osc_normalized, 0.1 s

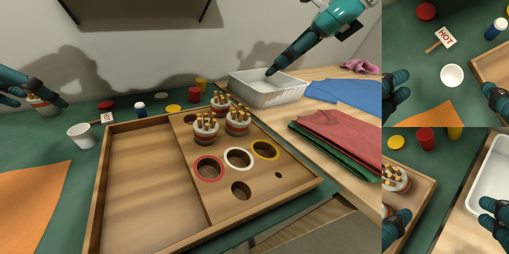R 460 -370 168, 46 27 -85, 50 -87 0, 79, tips 0 -49 146, 12 48 147, -12 48 147. L 506 172 147, 40 -24 -88, -51 -86 0, 85, tips 0 52 145, 12 -51 146, -12 -50 147. Base. Head -20 40. Camera 188 -29 271, 72 -26 -64, -34 -94 0

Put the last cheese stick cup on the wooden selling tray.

[0.000, 0.000, 0.000, 0.000, 0.000, 0.000, -0.26, 0.000, 0.000, 0.000, 0.000, 0.000, 0.000, 0.000, 0.000, 0.000, 0.074, 0.084, 0.001, 0.003, 0.002, 0.047, -0.36, 0.000, 0.000, 0.000, 0.000, 0.000, 0.000, 0.000, 0.000, 0.000, 0.000, 0.000, 0.000, 0.000, 0.000]
